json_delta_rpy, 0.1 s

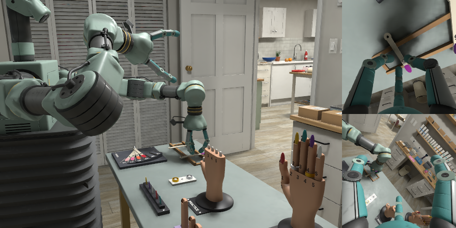R 462 -140 1179, 78 56 -29, 61 -78 13, 142, tips 0 -82 147, 71 41 147, -71 41 147. L 615 50 802, 0 0 -100, -17 99 0, 26, tips 0 21 147, 18 -11 147, -18 -11 147. Base. Camera 295 -1040 1201, 20 96 -21, 98 -21 -3

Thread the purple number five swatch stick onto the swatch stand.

{"left": {"grip": 0.19}}
